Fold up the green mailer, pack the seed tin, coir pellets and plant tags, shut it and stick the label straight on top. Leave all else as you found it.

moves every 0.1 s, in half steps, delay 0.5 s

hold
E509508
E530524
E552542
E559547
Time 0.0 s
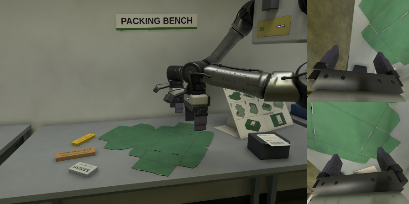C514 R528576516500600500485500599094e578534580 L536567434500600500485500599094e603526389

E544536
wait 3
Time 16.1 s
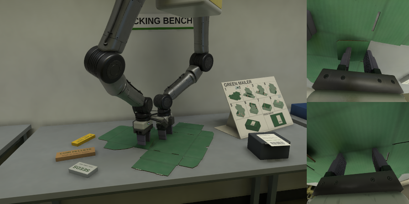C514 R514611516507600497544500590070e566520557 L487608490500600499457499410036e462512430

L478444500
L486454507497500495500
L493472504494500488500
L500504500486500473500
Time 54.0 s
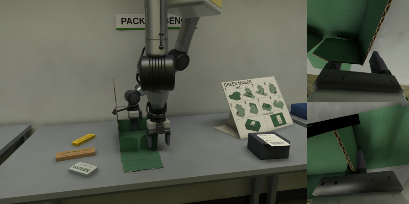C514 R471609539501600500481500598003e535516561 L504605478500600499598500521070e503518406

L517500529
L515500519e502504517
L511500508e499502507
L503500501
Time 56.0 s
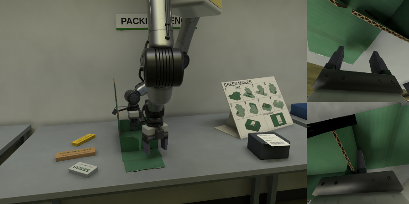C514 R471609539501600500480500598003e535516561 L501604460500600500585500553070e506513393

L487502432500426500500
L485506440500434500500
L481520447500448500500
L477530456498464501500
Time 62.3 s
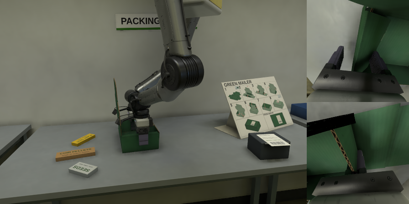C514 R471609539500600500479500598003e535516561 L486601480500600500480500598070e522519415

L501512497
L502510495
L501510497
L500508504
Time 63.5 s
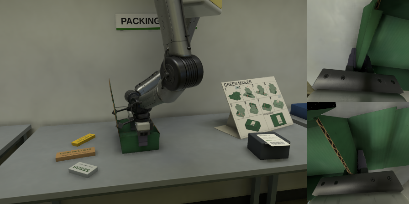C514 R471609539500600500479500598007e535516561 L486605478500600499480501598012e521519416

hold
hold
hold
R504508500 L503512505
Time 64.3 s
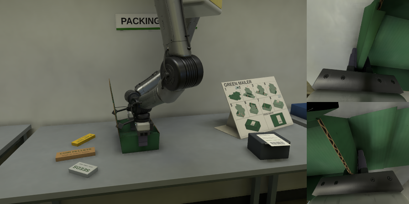C514 R471609539500600500479500598007e535516561 L486605478499600499480501598009e521519416

L504524500
L504526500
L504524498498502501496
L505524497
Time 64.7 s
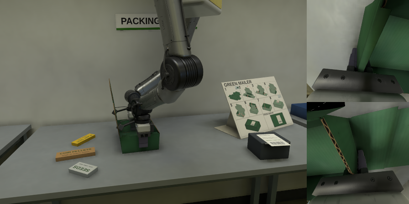C514 R471609538500600500479500598007e535516561 L487607478499600499480501598009e521519416

L505526497498500501500
hold
R503500501500500500500 L503500501500500500500
hold
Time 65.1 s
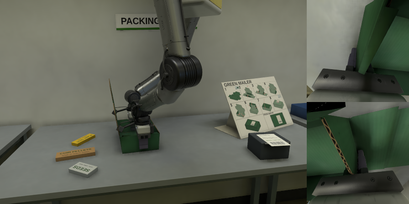C514 R471609538500600500479500598007e535516560 L487608478500600500480500598012e521519417

hold
hold
hold
L502510504
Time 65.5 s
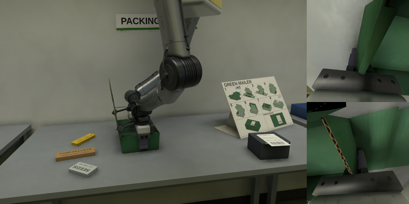C514 R471609538500600500479500598007e535516560 L487608478500600500480500598011e521519417

L505516504
L505522504
L505524504
L505526504
L505528504
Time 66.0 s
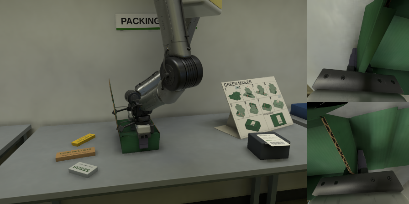C514 R471609538500600500479500598007e535517561 L487607478500600500480500598009e521519417

L505530504
hold
hold
L504528503
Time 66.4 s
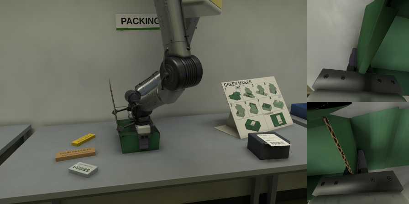C514 R471609538499600500479500598007e535516561 L487608478500600500480500598010e521519418

L504518503
L504510503
L504508503
hold
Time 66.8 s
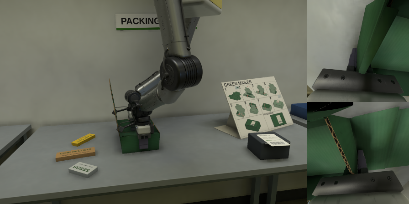C514 R471609537499600500479500598007e535516561 L487608478500600500480500598010e521519418

hold
hold
R501502502500500500540
R501500502500500500540 L505508504
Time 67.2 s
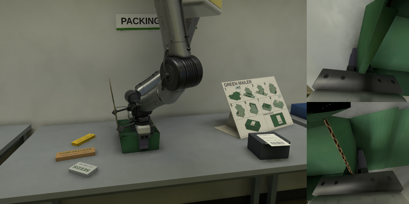C514 R471609538499600500479500598007e535517561 L487608478500600500480500598010e521519417

R501500502500500500540
R501500502501500497540
R503500501501500497540
R503500501500500500540
R504502503500500500540 L504508503
R502502504500500500533
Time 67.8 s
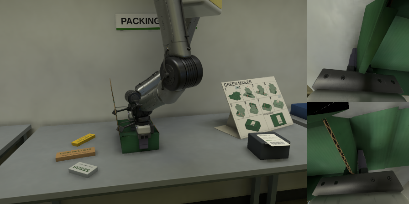C514 R471609538499600500479500598007e535517561 L487608478500600500480500598010e521519417

hold
hold
hold
hold
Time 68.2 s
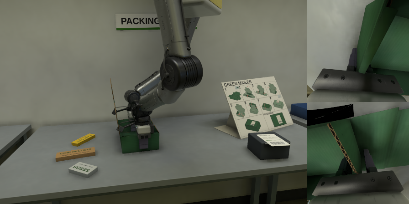C514 R471609538500600500479500598037e535517561 L487608478500600500480500598010e521519417

hold
hold
R503496501
R503466501
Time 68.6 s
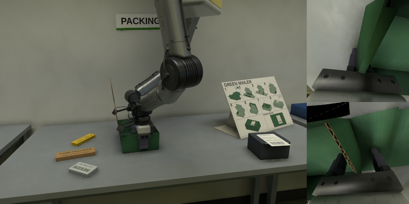C514 R471609538500600500479500598070e535517561 L487608478500600500480500598010e521519417

R502430504
R497404513
R496398527500502500500
R489420566500514500500
R487456606499528498500 L503508501
R514502610501536497500 L488508486500508500500
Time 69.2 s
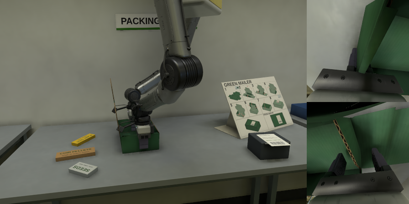C514 R471604538500600500479500598070e536517562 L487608478500600500480500598009e521519417

R554540582502538499500 L472508463500516500500
R581568535500536500500 L442510427500530500500
R583576500500532500500 L421510399500540500500e423486421
R557582488500528500500 L406510389500544500500e409480416
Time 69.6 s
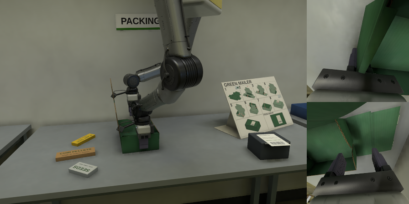C514 R470586547499600500486500599070e542514573 L487608478500600500480500598009e521519417

R529584492500526500500 L406510391500544500500
R510558497500516500500 L422510414500536500500
L443510437498526501500
L472510467500514500500
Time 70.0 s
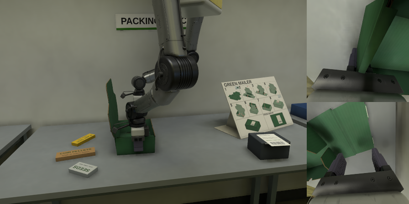C514 R481595561500600500512500599070e551513577 L480608469500600501495499600010e517518411

hold
L498510492
L499510494498500501500
hold
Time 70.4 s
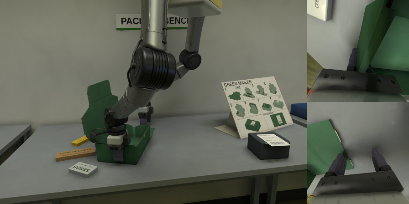C514 R487609559500600500526500596070e553516570 L463608450500600501523499597010e500514396

hold
hold
hold
R499502498
R498502496
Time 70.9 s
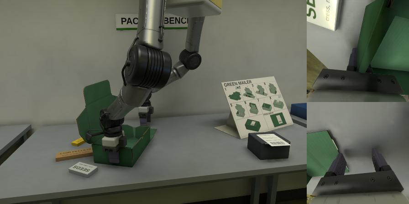C514 R487609560500600500526500596070e553516570 L461608448500600501527499596009e497512393

hold
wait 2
R502510504
R503518505
R502518504
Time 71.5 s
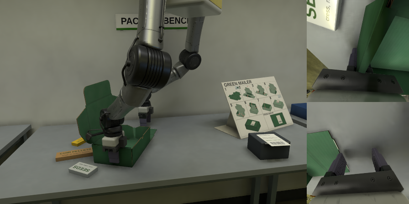C514 R486609559500600500526500597070e553516570 L461608448500600501527499596009e497512394

R500514500
R498508492
R497504486
R496504479
R495502478
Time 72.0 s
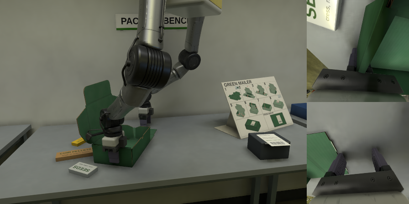C514 R487611560500600500526500597070e552517569 L461608448500600501527499596009e497512394

R497498481
R496494484
R498490488490500503500e505496513
R500488491480500506500
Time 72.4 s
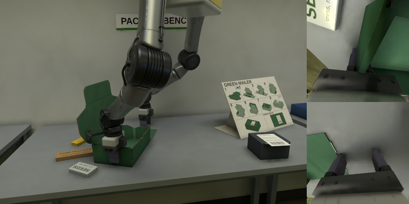C514 R486612560500600500526500596069e551517568 L461608448500600500527500596009e497512393

R499488489472500508500
R499488485466500508500
R497486481464500509500
R495486478464500509500
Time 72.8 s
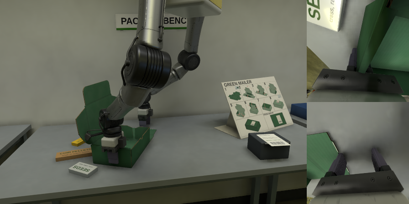C514 R486611558500600500526500596068e551517567 L460608447500600500527500596010e497512393

R493486470467500510500
R492488466471500508500
R491488460480500506500
R490490455490500503500
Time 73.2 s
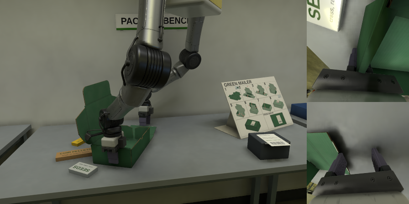C514 R486609557495598481526520595068e553516572 L460608447500600500527500596010e497512393

R489488452502500499500
R491482464513500495500
R490472467523500493500
R484462461529500492500
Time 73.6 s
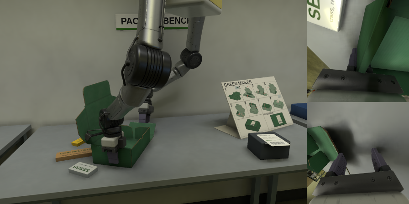C514 R485606553490591461524540588068e555515574 L460608447500600500527500596010e497512393

R481450454536500491500
R480444447537500490500
R476442440537500490500
R475446434534502492500
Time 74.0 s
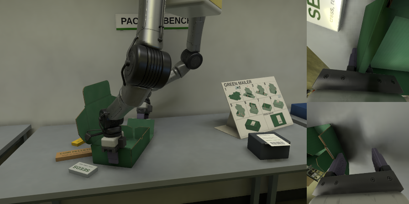C514 R483602545491593464524537590069e556516572 L460608447500600500526500596010e497512393

R471460427521502496500
R471478423508500498500
R474496423
R476508422
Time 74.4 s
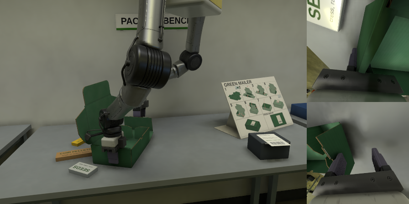C514 R478591534498600491526509596069e552518565 L460608447500600500526500597010e497512393

R479522430
R483534441
R491540464
R498540488
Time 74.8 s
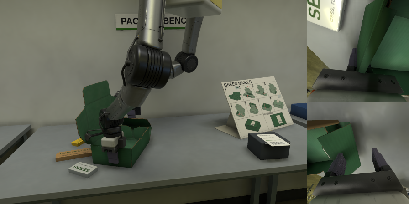C514 R474585521501600500526500597069e546519557 L460608447500600500526500597010e497512393

R503540505
R510538511
R533534508
R554530499e534506509
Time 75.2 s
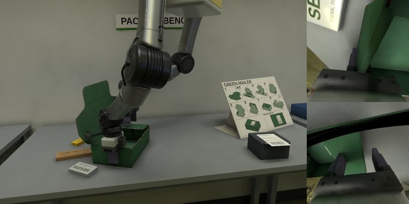C514 R469591507500600500526500597070e539520545 L460608447500600500526500597010e497512393

R548522498
R526512502
hold
hold
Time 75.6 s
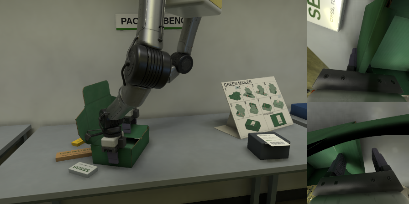C514 R470598507500600500526500596070e536519542 L460608447500600500526500597010e497512393

R502506499500500500460
R503510496500500500460
R503514496502500499460
R502514499
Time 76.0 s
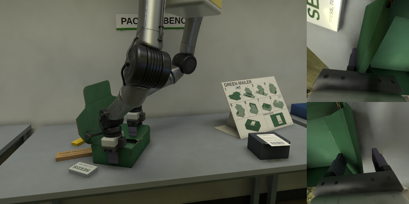C514 R477602506500600500526500596070e541520543 L460608447500600500527500596010e497512393

R501514502
R502512504500500500460
R502510504500500500460
R501508506500500500465
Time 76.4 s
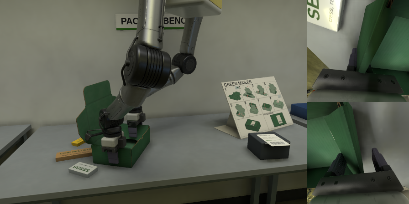C514 R477603506500600500526500596070e541520542 L460608447500600500527500596009e497512393

R503506510
hold
L503510501
hold
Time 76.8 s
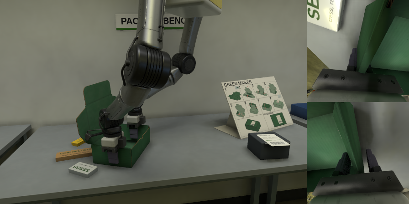C514 R477606505500600500526500596035e539520540 L460608447500600500527500596009e497512393

hold
R500508500500500500495
R502512499
R501518497
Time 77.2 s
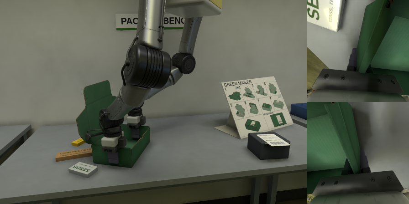C514 R477606506500600500527500596013e539520541 L460608447500600500527500596009e497512393

R501522497
R501526497
R501528497
R503530496
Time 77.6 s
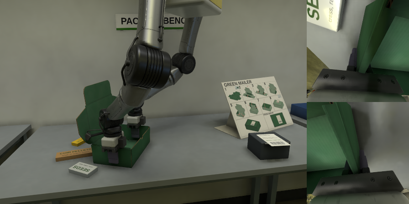C514 R477606506500600500527500596012e539520541 L460608447500600500527500596009e497512393

R502532495
hold
R502530495499500498503
R502530495499500498497
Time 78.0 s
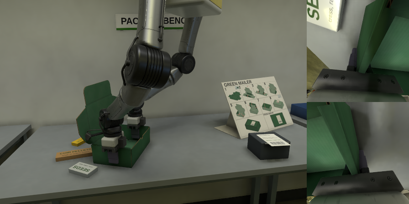C514 R477607506500600501527499596010e539520540 L460608447500600500527500596010e497512393

R502528495
R502518495499500498496
R503508496
R503508496
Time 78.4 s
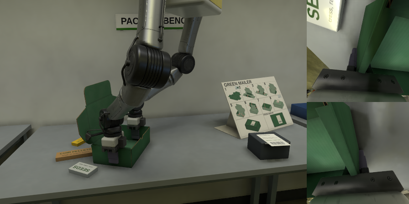C514 R477608506500600501527499596009e538520539 L460608447500600500527500596010e497512393

hold
hold
R502500499500500500500 L502500499500500500500
hold
